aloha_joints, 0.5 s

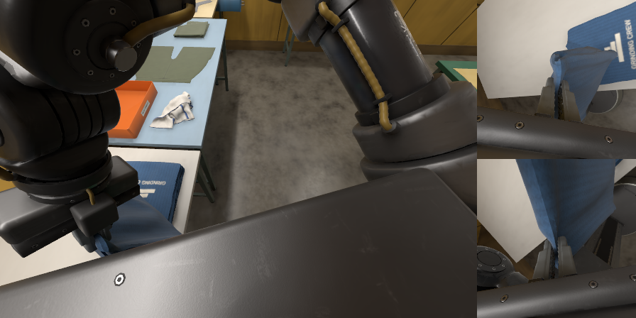R joints 118 -13 -77 115 -51 22 17, 184 182 1226, -32 39 -87, 56 -66 -50, 7. L joints 147 22 -135 127 -77 50 25, 347 319 1228, -32 39 -87, 55 -67 -50, 7. Torso joints 812. Base. Head -15 60. Camera 113 -19 1491, 48 -13 -87, -26 -97 0
[2.564, 0.380, -2.357, 2.218, -1.348, 0.865, 0.434, 0.06, 2.065, -0.232, -1.341, 2.004, -0.883, 0.377, 0.296, 0.06, 0.812, 0.000, 0.000, 0.000, -0.263, 1.049]

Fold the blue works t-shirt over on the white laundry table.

[2.565, 0.381, -2.357, 2.216, -1.350, 0.868, 0.440, 0.04, 2.065, -0.230, -1.341, 2.004, -0.882, 0.380, 0.287, 0.04, 0.812, 0.052, 0.008, 0.298, -0.263, 1.048]
